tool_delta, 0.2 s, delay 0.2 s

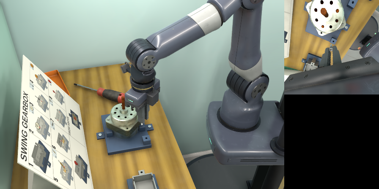R -5 660 697, 0 100 1, 59 -1 81, 9. Base. Camera 791, -1 63 77, 100 1 0

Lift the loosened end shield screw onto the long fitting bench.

R487507535500499493495 B500500500
